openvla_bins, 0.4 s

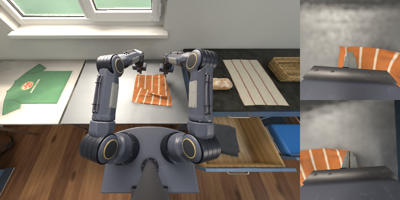R 133 -233 897, 0 24 97, 99 10 -3, 2. L -86 -250 913, -1 27 96, 100 10 -2, 0. Base. Head 0 62. Camera 1101, 0 -47 -88

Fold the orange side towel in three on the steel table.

128 128 128 128 128 128 2 127 133 140 115 129 127 117 128 128 128 128 128
